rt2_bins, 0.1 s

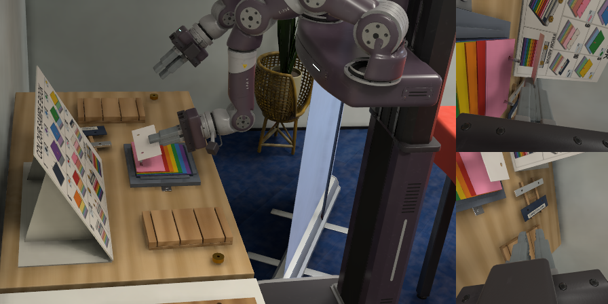R 492 -154 199, 73 6 -68, 68 -3 73, 13. L 528 18 86, 96 0 -29, 29 1 96, 1. Base. Camera 770 1662 996, -22 -84 -49, -97 21 9

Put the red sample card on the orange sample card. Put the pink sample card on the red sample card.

0 128 128 128 128 128 128 220 129 125 125 129 124 129 255 128 128 128
